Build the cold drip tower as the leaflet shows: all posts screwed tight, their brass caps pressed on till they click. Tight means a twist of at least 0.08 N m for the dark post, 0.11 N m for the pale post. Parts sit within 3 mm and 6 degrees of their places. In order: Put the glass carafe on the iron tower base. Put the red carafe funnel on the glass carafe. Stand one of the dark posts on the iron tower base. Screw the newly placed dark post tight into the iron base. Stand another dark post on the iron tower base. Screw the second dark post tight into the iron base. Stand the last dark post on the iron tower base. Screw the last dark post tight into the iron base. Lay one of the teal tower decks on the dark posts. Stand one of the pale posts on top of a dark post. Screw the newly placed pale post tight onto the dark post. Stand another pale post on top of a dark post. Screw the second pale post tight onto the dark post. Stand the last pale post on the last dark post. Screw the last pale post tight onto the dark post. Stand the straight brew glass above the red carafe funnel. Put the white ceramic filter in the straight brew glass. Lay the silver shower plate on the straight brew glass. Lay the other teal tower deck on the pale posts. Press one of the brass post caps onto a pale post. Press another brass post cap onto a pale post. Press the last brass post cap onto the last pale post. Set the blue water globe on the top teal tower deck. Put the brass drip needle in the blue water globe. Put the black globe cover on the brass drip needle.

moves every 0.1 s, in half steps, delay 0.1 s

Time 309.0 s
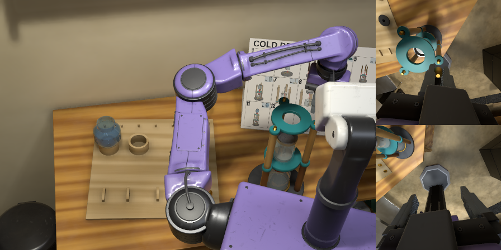C548 R610745446500600500596500472094e675690393 L587754495500600500595500468018e507717474

hold
L500506500
L502514501
L502528501
L500538500
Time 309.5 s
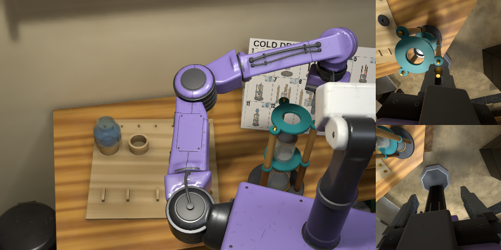C548 R610745446500600500596500472094e675690393 L588756495500600500595500468018e507717474

L500538500
L500532500
L500520500e499518504
hold
hold
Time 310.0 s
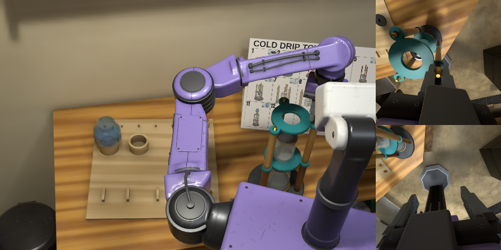C548 R610745446500600500596500472094e675690393 L588761495500600500595500468018e507720475

hold
hold
L500508500
L498516499499500502500
L498522499
L498524499
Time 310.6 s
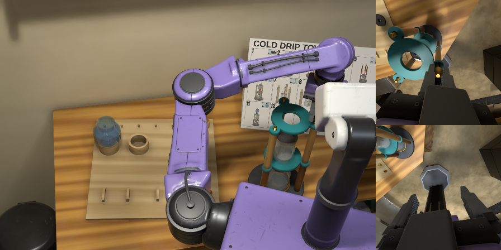C548 R610745446500600500596500472094e675690393 L588762495500600500595500468018e507722476

hold
L500510500
hold
hold
L500506500
L500510500
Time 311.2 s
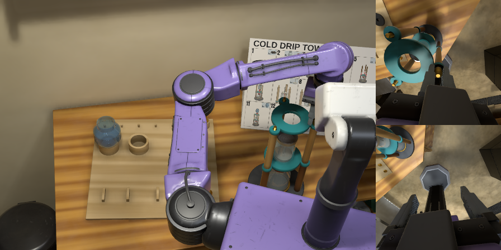C548 R610745446500600500596500472094e675690393 L588766495500600500595500468018e507723476

L500516500
L500522500
L500522500
L500518500
L500506500
L500494500499500502500e503500500
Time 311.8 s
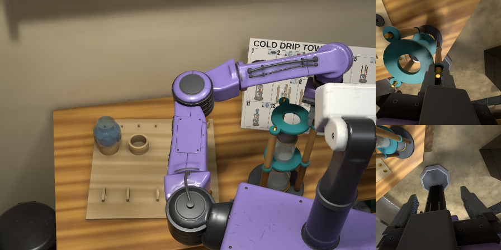C548 R610745445500600500596500472094e675690393 L588766495500600500595500468018e507723476

L500490500
hold
hold
hold
hold
L501490498500500500513
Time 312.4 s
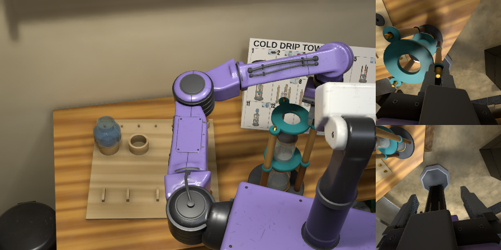C548 R610745446500600500596500472094e675690393 L588766495500600500595500468018e507724476

hold
L500498497
hold
hold
hold
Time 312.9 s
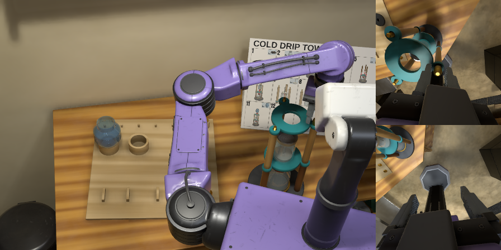C548 R610745446500600500596500472094e675690393 L588765495500600500595500468031e507723476

hold
hold
hold
L500488500
L496472502
L481454508
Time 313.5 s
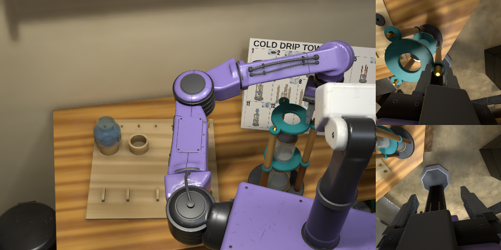C548 R610745446500600500596500472094e675690393 L588765495500600499595500468031e507723476

L456444517e469474494
L421462530e435490495
L390490541e410510495
L365516547e388526491
L354530544e378534484
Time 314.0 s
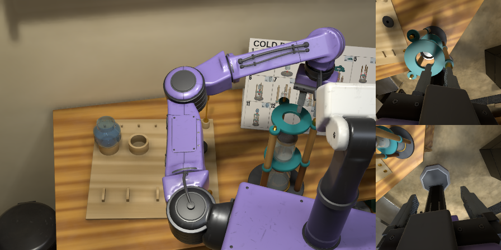C548 R610745446500600500596500472094e675690393 L581757497500600500595500467031e500720475

L350532530e371536473
L347534510502500501503e370534462
L349534486e367536449
L352536466
L357544449
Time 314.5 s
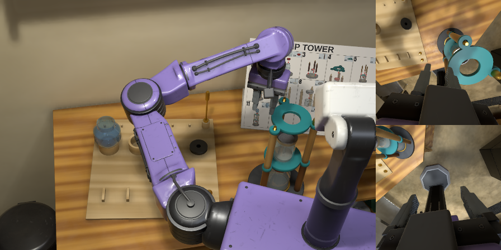C548 R610746446500600500596500472094e675690393 L551763503500600500595500468034e476726470

L364554440
L383578442
L405602449
L436626465497498500500
Re499500502 L462644478e464548462
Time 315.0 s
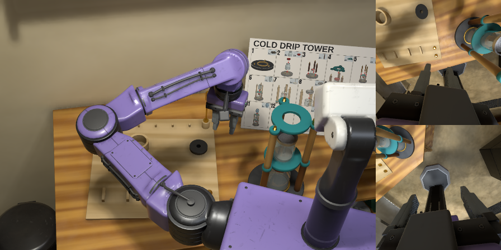C548 R610745446500600500596500472094e675690393 L528772495500600501595500468034e453733455

L480652490e482546478
L491658495499500502500e498550493
L497658498
L498656499
L500650497
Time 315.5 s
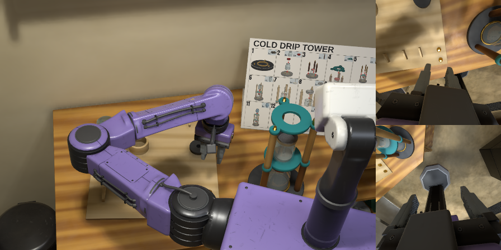C548 R610745446500600500596500472094e675690393 L522803491499600499595500468034e449742450

L500638500
L500612500
L500582500
L500548500
hold
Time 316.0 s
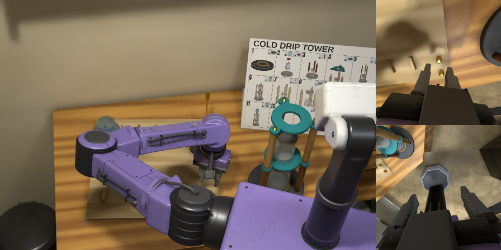C548 R610745446500600500596500472094e675690393 L521827491499600499595500468034e452748452

hold
hold
hold
L503510500
L503522500
L504546498501500498500e508520503
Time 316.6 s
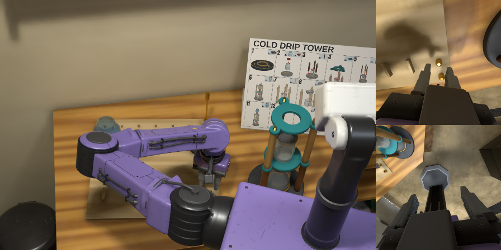C548 R610745446500600500596500472094e675690393 L522830491500600500595500468034e452749452

L501562498e510528503
L501562498
L500552500
L501532498
hold
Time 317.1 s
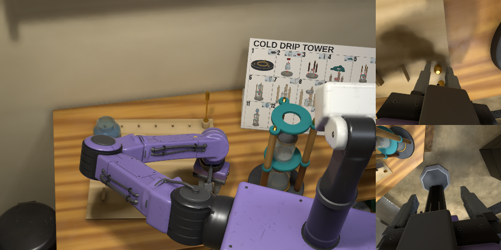C548 R610745446500600500596500472094e675690393 L522840491500600500595500468034e454753453

hold
L500502500
hold
L500500500500500500478
hold
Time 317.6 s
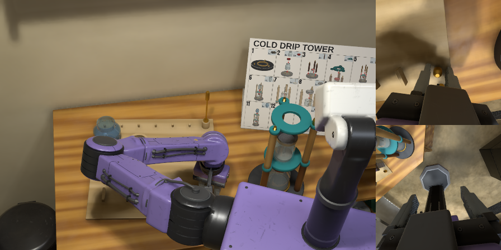C548 R610745446500600500596500472094e675690393 L522842491500600500595500468031e454754453

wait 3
L500500500500500500490
hold
hold
L500486500
L500468500
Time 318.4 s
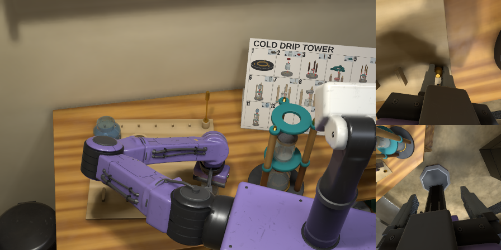C548 R610745446500600500596500472094e675690393 L522842491500600500595500468017e454754453

L500432500
L500402500
L500372500
L500354500e478456486
L505344507e486460492
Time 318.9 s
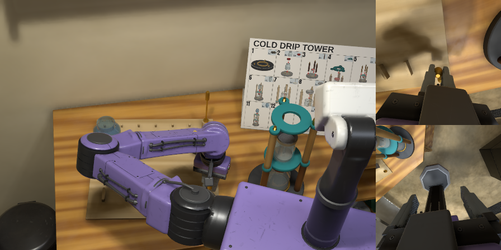C548 R610745446500600500596500472094e675690393 L522830491501600501595500468017e452749452

L512344517
L524348537
L537358557
L552370576
L564382590e576468572
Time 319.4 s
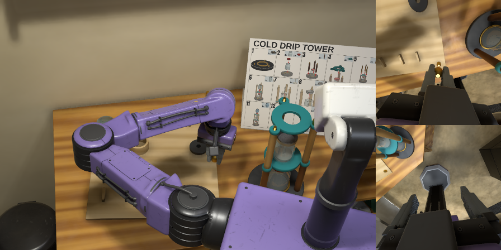C548 R610745446500600500596500472094e675690393 L524804494501600501595500468017e452742453

L575390592e587470573
L588394586
L598394569
L609394555
L618396534e613446547
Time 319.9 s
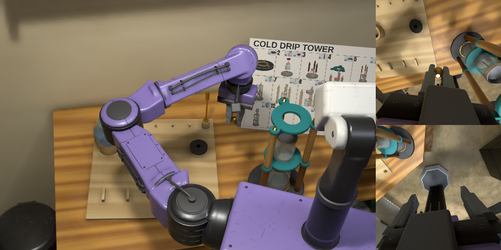C548 R610745446500600500596500472094e675690393 L538780511500600499595500468017e468735467

L623398518e619444540
L622404506e613446527
L614412500e606446517
L591430497
L566450496
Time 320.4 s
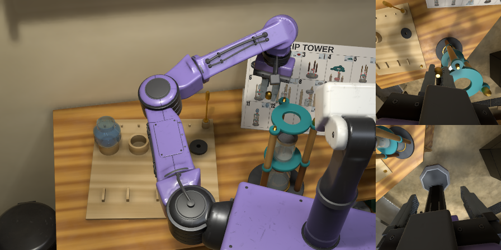C548 R610745446500600500596500472094e675690393 L558763516500600500595500468017e490724474

L540472498
hold
hold
hold
L501498498
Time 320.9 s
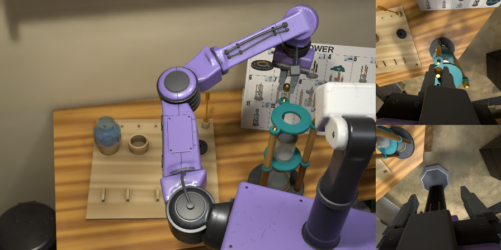C548 R610745446500600500596500472094e675690393 L569755515500600500595500468017e498720475

hold
L501500498
L500506500
L500516500
L499530502
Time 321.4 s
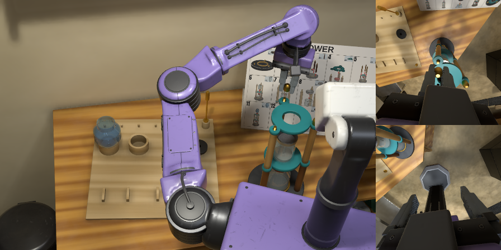C548 R610745446500600500596500472094e675690393 L570755515500600500595500468017e498719475

L500542500
L500546500e495528506
L500542500e493530505
L500534500
L500526500
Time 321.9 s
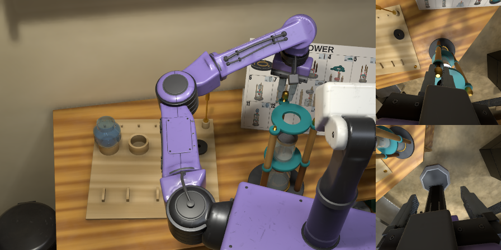C548 R610745446500600500596500472094e675690393 L570762515500600500595500468017e497723475

L498518499
hold
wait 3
L500504500
L500508500
L500514500
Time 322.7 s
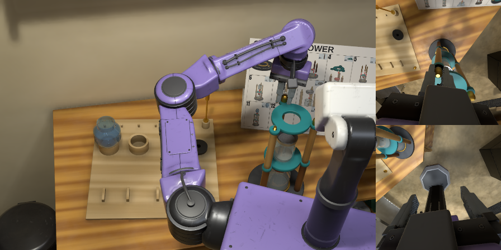C548 R610745446500600500596500472094e675690393 L569766516500600500595500468017e497726476

L501520498
hold
hold
L500506497
L500494497497502500500
L500490497
